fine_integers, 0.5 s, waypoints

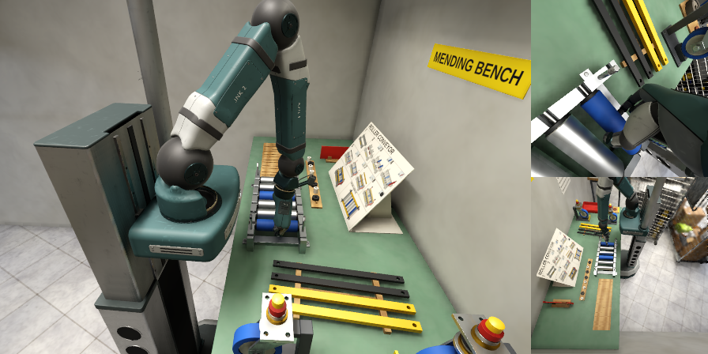R 260 200 55, -23 48 -85, 3 -87 -49, 25, tips 16 20 124, 15 73 125, 6 45 63. Base. Camera 261 -483 654, -6 85 -52, 100 8 2
26007,19983,5481,-26134,-1133,2928,2479,1573,1962,12430,1547,7345,12520,630,4535,6272,0,0,0

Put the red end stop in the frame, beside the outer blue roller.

26504,18850,7469,-26133,-543,2756,2407,1585,1981,12428,1542,7392,12510,630,4385,6772,2,0,-1
